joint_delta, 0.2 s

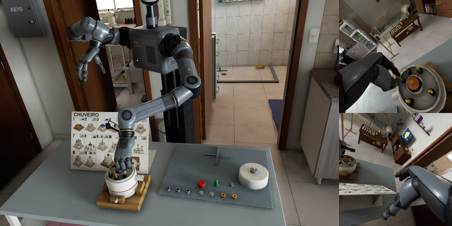R joints 93 48 -59 104 -111 94 -108, 505 24 1291, 0 0 -100, 100 0 0, 96, tips 17 -13 122, 29 106 123, 6 107 125, -18 107 121. L joints 36 54 -43 81 29 -67 71, 681 400 1009, 0 1 -100, -81 -59 -1, 0, tips 17 -35 123, 24 -54 125, 6 -45 66, -13 -42 59. Torso joints 805. Camera 1138 1142 1717, -63 -61 -48, -66 74 -8

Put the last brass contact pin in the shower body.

L499495497492495507501501t502495499i499504498m500500499r500499500
